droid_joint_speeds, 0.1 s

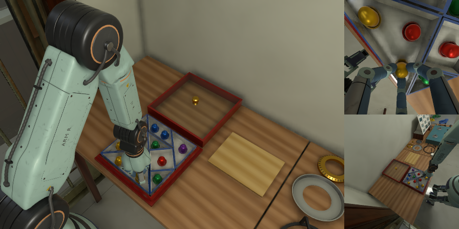R joints -6 28 140 -9 5 75, 287 36 51, 0 0 -100, 51 -86 0, 21, tips 0 -18 146, 16 9 147, -16 9 146. Torso joints 276. Base. Camera -8 -378 920, 50 44 -75, 65 -76 -1

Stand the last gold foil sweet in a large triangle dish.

[0.00, 0.00, 0.00, 0.00, 0.00, 0.00, 0.96, 0.000, 0.000, 0.000, 0.000, 0.000, 0.000, 0.000, 0.000, 0.000, 0.000, 0.000, 0.000, 0.00]
